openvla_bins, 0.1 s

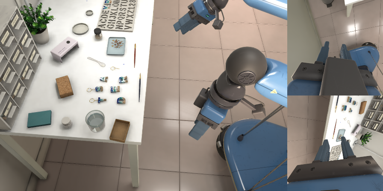R 139 -252 924, -69 43 59, -67 -5 -74, 35. L 142 85 646, -26 64 73, 46 -58 67, 36. Camera 798, 1 -57 -82

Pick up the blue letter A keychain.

122 133 127 151 113 110 95 126 133 131 120 134 142 96
